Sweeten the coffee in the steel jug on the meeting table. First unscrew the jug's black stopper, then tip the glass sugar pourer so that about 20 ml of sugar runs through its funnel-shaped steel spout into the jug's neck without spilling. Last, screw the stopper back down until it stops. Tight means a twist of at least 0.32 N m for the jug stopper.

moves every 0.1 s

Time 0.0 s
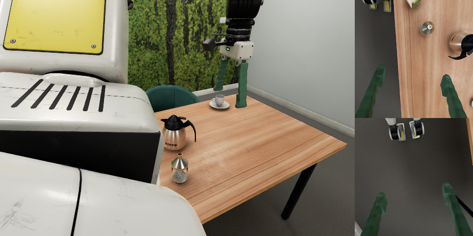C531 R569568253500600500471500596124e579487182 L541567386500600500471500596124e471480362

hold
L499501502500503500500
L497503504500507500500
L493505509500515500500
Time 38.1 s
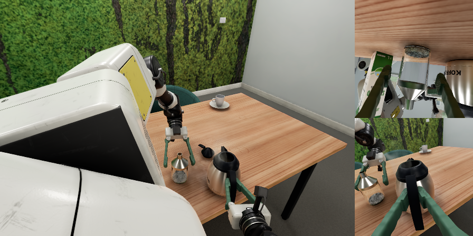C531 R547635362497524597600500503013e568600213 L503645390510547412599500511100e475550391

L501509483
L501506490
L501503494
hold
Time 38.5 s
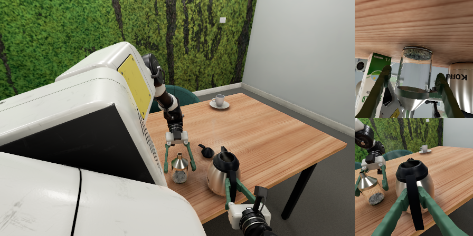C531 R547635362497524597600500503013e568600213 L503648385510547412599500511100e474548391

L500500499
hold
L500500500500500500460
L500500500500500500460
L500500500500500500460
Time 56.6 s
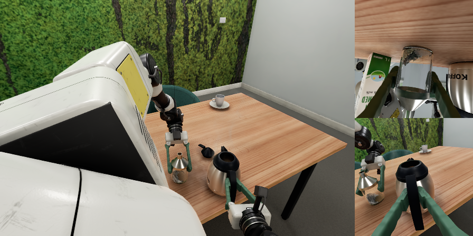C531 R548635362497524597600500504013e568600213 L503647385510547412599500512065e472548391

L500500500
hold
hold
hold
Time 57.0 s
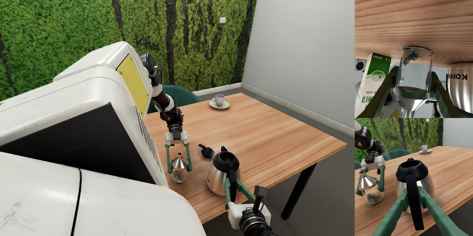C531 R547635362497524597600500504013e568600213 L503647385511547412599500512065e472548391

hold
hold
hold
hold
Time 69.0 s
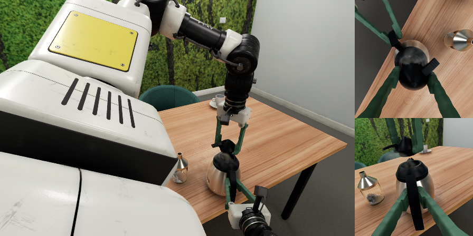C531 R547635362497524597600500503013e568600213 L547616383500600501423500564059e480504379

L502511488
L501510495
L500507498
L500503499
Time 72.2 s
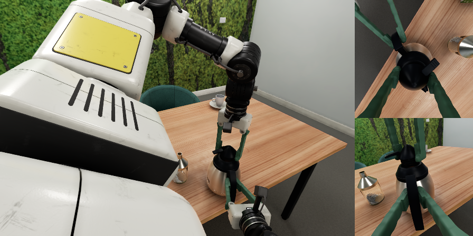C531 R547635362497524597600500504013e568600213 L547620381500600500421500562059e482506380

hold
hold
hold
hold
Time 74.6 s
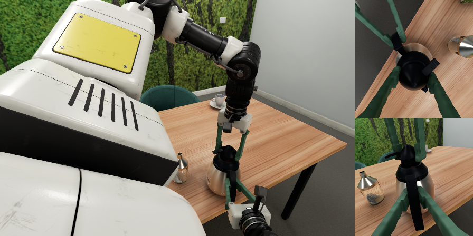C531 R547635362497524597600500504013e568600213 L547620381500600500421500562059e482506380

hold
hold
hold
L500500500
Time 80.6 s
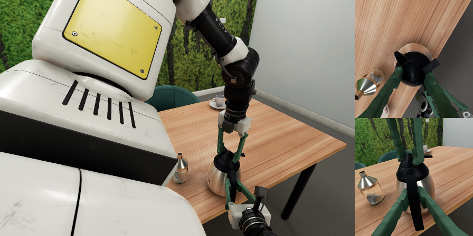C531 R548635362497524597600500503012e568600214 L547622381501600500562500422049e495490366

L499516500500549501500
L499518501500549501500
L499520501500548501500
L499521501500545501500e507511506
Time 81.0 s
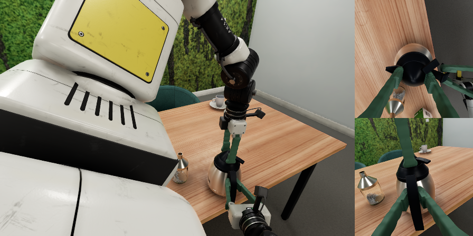C531 R548635362497524597600500503012e568600214 L548622381501600500497500400049e499487363

L499521501500541501500e495519519
L498521501500535501500e489523524
L498521502500531500500e489524524
L498521502500526500500e491524521
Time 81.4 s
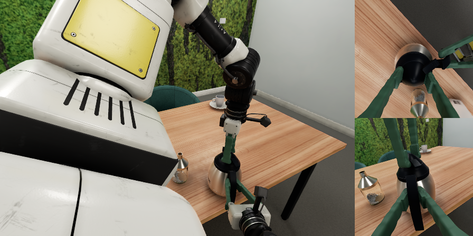C531 R548635362497524597600500503012e568600214 L548622381501600500450500413049e494492369

L498521502500522500500e493523519
L497521502500518501500e498518513
L496521502500514501500e500516511
Le501514509
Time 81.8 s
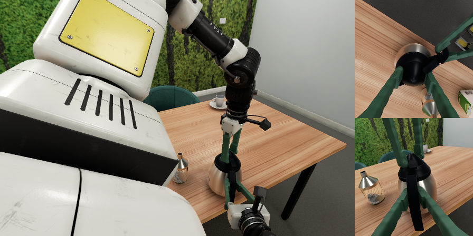C531 R547635362497524597600500503012e568600214 L548622381501600500433500426049e490496373

hold
hold
L496521502500505501500
L496522502500508501500
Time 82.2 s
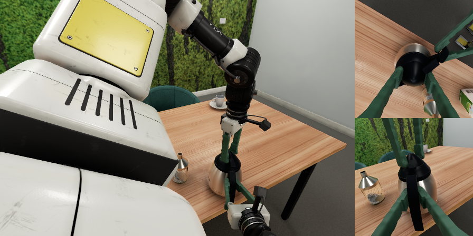C531 R547635362497524597600500503012e568600214 L548622381501600500431500428049e490497373

L496522502500509501500
L496523502500509501500
L495523502500509501500
L494523503500509501500
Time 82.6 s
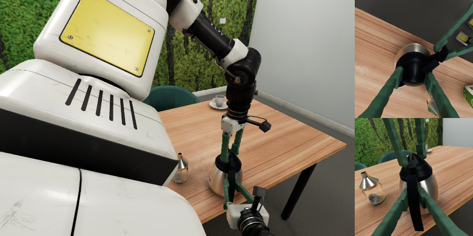C531 R547635362497524597600502503012e568601215 L549622381501600500425501434048e491496373

hold
L493524503
hold
hold
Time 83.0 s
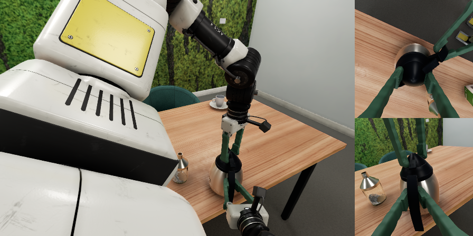C531 R546635362497524597600502503012e567601215 L549622381501600500424501435048e491496373

hold
hold
hold
hold
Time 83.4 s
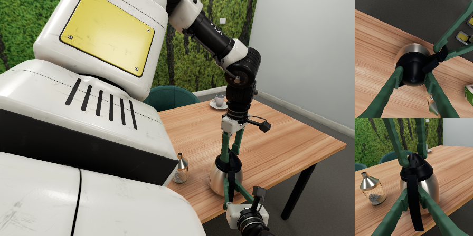C531 R546635362496524597600502503012e567601215 L549622381501600500424501435048e491496373

hold
hold
hold
hold
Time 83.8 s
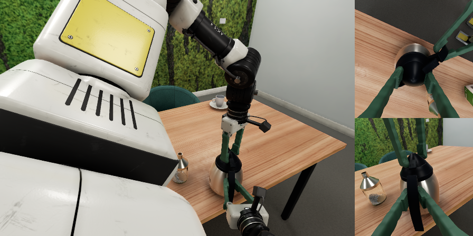C531 R546635362496524597600502503012e567601215 L549622381501600500424501435048e491496373

hold
hold
hold
hold
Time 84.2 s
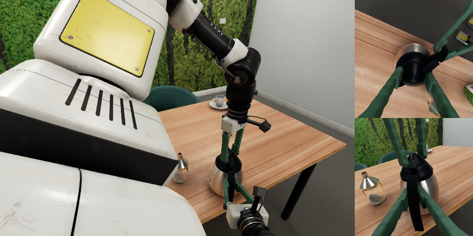C531 R546635362496524597600502503012e567601215 L549622381501600500424501435048e491496373

L497516502500503500510
R507499501500500498538 L500509500500501500522
R506499501 L500505500500501500500
L499501500500501500540
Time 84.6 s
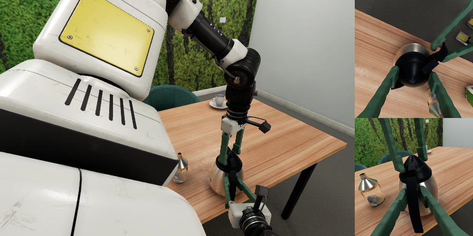C531 R547634362497524597600501503030e568600213 L549623380501600499425501434074e490496372

L500495500501501499540
L500494499501501500540
R500501496
R501500491 L500500501500501500500
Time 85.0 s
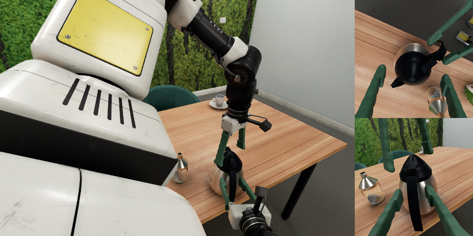C531 R548634361497524597600500503050e568600213 L549621380502600500424501435122e489495372

R501498484 L500502501500505500500e496505505
R500495478 L500502500500511500500e496508507
R500493472 L500503499500520501500
R501493468 L500504500501528501500
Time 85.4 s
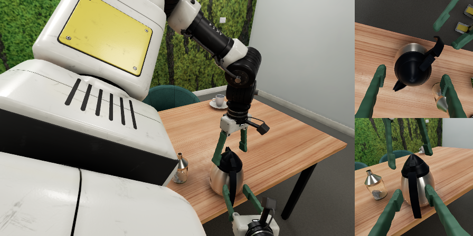C531 R548632350497524597600500503050e575601204 L549623380501600500412501453122e489497373

R502493466 L501506500501529501500
R502492467 L500508500500524501500
R501492471 L500511500500515500500
R500494476 L500513501500507500500
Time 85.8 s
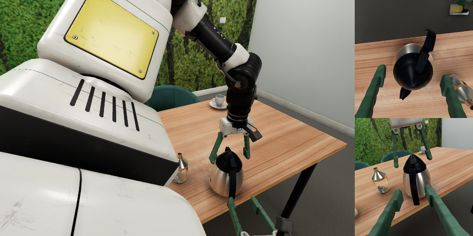C531 R548628337497524597600500503050e582601192 L549627380500600500402500482122e493497372

R500496483 L500515501500503500500
R501498489 L500514501
R500499495 L500511500
L500507500500499500460
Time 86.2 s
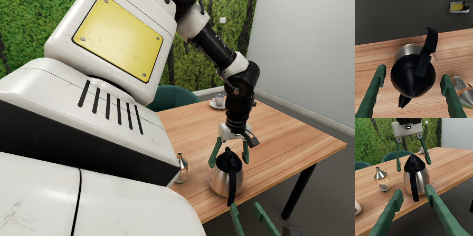C531 R548627332497524597600500503050e584601187 L549632380500600500401500484122e495500373

L500503500500499500460
L500501500500500500460
R500500500 L500500500500500500460
L499500500500500500460
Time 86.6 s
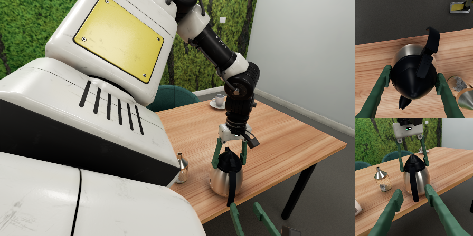C531 R548627333497524597600500503050e584601188 L549632380500600500401500483097e495500373

L499500500500500500490
L499500500500500500490
L500500500500500500490
hold
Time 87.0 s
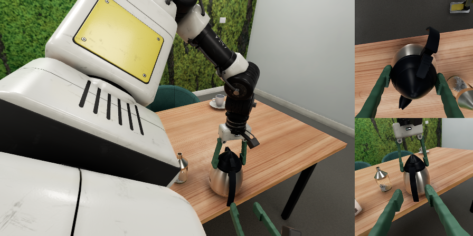C531 R548627333497524597600500503050e584601188 L549632380500600500401500483096e495500373

hold
hold
hold
hold
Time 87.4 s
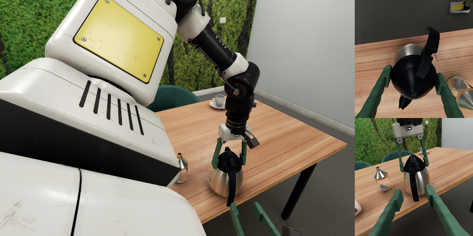C531 R548627333497524597600500503050e584601188 L549632380500600500401500483096e495500373

hold
hold
hold
hold
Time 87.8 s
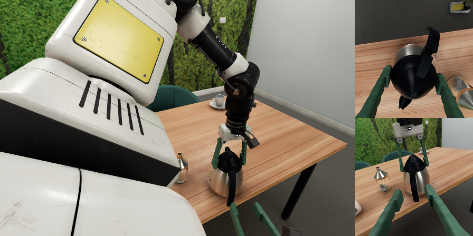C531 R548627333497524597600500503050e584601187 L549632380500600500401500483096e495500373

hold
hold
L500500500
hold
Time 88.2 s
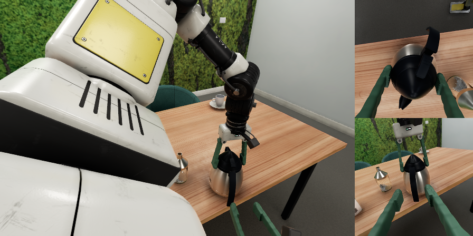C531 R548627333497524597600500503050e584601188 L549632380500600500401500483096e495500373

hold
L500498500
L499496501
L498492505500497500500
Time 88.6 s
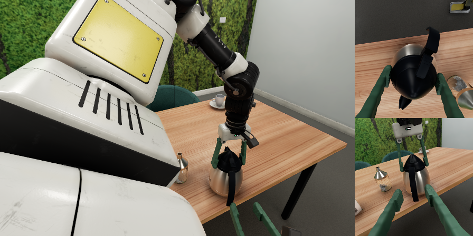C531 R548628332497524597600500503050e584601187 L548632380500600500401500483096e495500373

L495488511500493500500
L491486522500488500500
L487486531500483500500
L483485539501478500500
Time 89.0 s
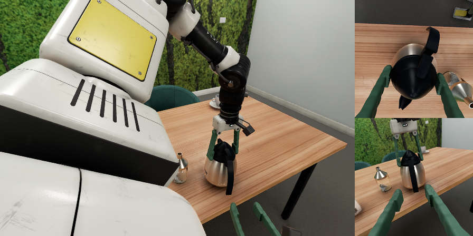C531 R548627332497524597600500503050e584601187 L544628391500600499407499463096e489500375

L481486544501476499500e476508510
L480489546501475500500e479510510
L480491545500475500500e485510508
L479491544501475500500e487509507
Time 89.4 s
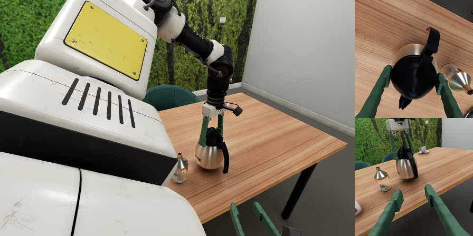C531 R548627332497524597600500503050e584601187 L536625408500600499424499434096e481504379

L476493542501475500500e486510507
L471495538501475500500e484510507
L467496535501475500500e481510507
L464498533501475500500e479511507
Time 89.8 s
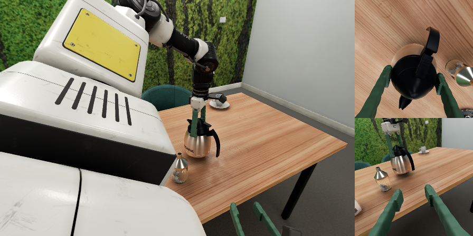C531 R548627332497524597600500503050e584601187 L522624427500600499459500409096e474509382

L461499531501474500500e479511506
L461500530501475500500e481511505
L461500529501475500500
L464501527500477500500
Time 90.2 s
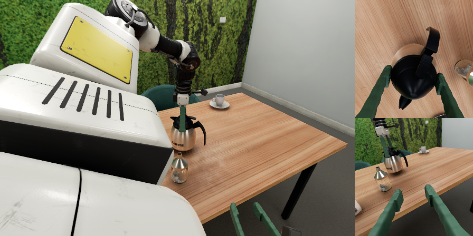C531 R548627332497524597600500503050e584601187 L507626439501600500491500400096e465515385

L468503524500480500500
L476505518501485501500
L485506511501490501500
L493505505500495500500
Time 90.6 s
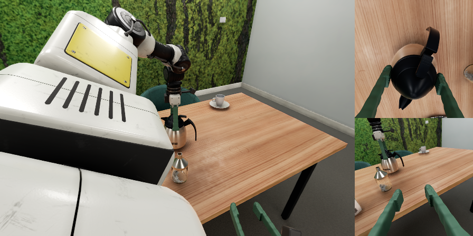C531 R548627332497524597600500503050e584601187 L496631447500600500516500401096e462521386

L498504501
L500501500501500500500
L500499499
hold
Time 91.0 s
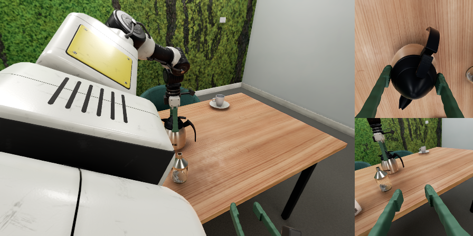C531 R548627332497524597600500503050e584601187 L496632448500600500517500401096e462522387

hold
hold
hold
hold
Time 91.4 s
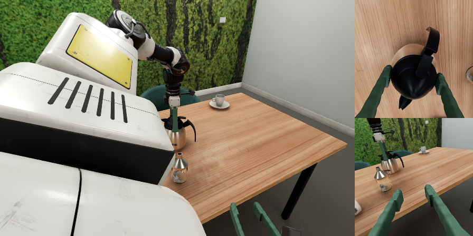C531 R548627332497524597600500503050e584601187 L496632448500600500517500401096e462522387

hold
hold
L500501500500500500528
hold
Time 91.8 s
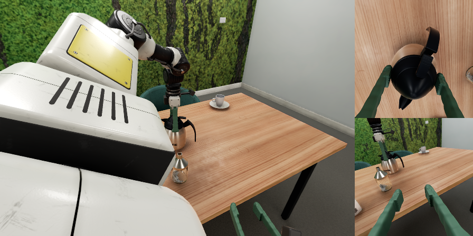C531 R548627333497524597600500503050e584601187 L496632448500600500517500401096e463522387

L500501499
hold
hold
hold
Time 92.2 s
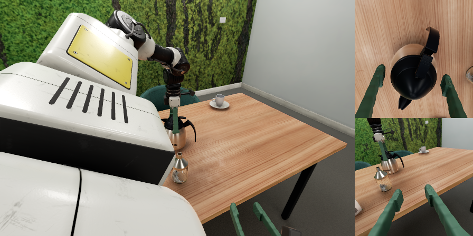C531 R548627333497524597600500503050e584601187 L496632448500600500517500401124e462522387

hold
hold
L500499500
L500497500
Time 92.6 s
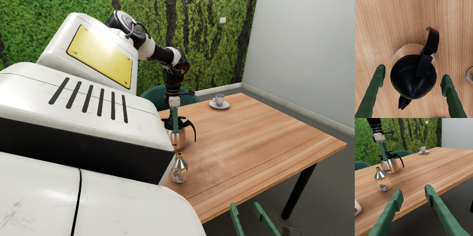C531 R548627333497524597600500503050e584601187 L496632448500600500517500401124e462522387

L500492500
L500486500
L500480500
L500473500
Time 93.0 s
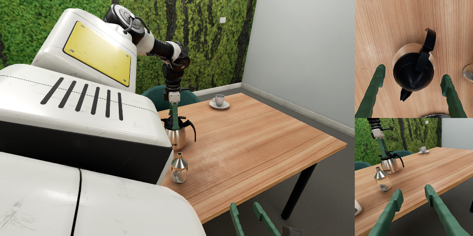C531 R548627333497524597600500503050e584601187 L496625448500600500517500401124e462519386

L500467500
L500463500
L500463500
L500466500
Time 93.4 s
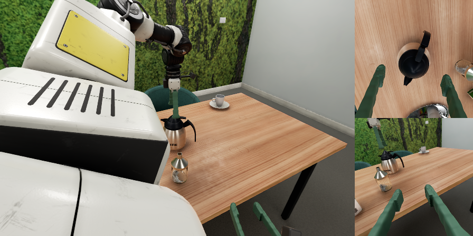C531 R548627333497524597600500503050e584601188 L496610448500600501517500401124e463511383

L499472499
L500481500
L500489500
L500496500
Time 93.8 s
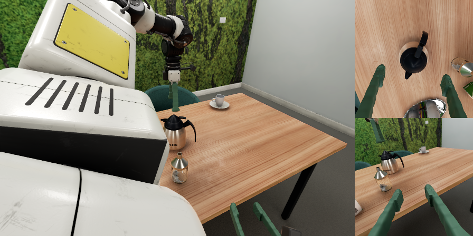C531 R548627333497524597600500503050e584601188 L496602448500600500517500401124e464506381

hold
hold
hold
hold
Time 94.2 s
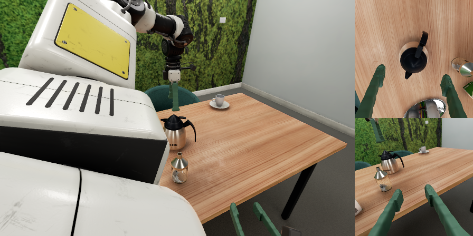C531 R548627333497524597600500503050e584601187 L496602448500600500517500401124e464506381

hold
hold
hold
hold
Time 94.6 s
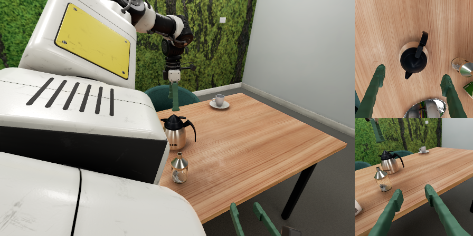C531 R548627333497524597600500503050e584601187 L496602448500600500517500401124e464506381

hold
hold
hold
hold
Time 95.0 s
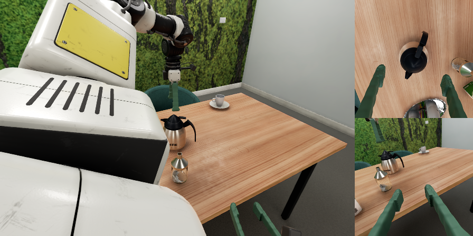C531 R548627333497524597600500503050e584601188 L496602448500600500517500401124e464506381

hold
hold
hold
hold
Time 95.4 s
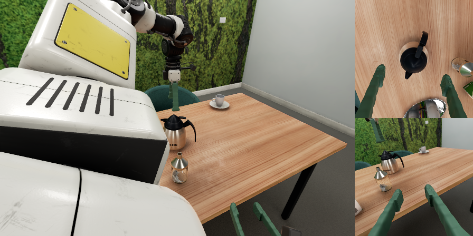C531 R548627333497524597600500503050e584601188 L496602448500600500517500401124e464506381

done
